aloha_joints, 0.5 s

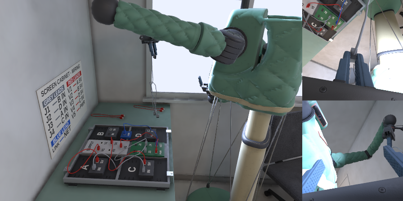R joints -45 29 -11 131 -8 76 58, 244 -190 1178, 20 47 86, 98 -15 -14, 110. L joints 111 36 -103 123 125 -99 49, 517 99 1375, -40 27 -88, -56 -83 0, 11. Torso joints 932. Base. Camera -108 1272 1664, 44 -80 -41, -88 -48 1
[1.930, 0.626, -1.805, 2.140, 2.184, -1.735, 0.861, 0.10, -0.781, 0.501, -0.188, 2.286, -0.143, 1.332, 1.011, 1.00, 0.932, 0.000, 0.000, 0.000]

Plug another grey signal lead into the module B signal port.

[2.012, 0.640, -1.743, 2.124, 2.253, -1.778, 0.857, 0.00, -0.780, 0.501, -0.188, 2.287, -0.143, 1.330, 1.012, 1.00, 0.932, 0.000, 0.000, 0.000]
